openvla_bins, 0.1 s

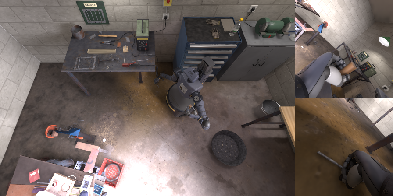R 167 -270 2628, 1 41 91, -89 41 -18, 0, tips 18 36 106, 19 54 107, 6 44 71, -10 40 62, -22 39 57. L 433 94 1442, -21 -89 41, 98 -20 8, 21, tips 16 -28 124, 21 -65 125, 5 -65 125, -13 -65 121, -27 -61 109. Base. Camera 2280, -1 -41 -91

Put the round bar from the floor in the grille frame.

128 128 128 128 128 128 0 128 128 128 128 128 128 128 128 128 128 128 128 128 128 128 128 128 128 128 128 128 19 128 128 128 128 128 128 128 128 128 128 128 128 128 128 128 128 128 128
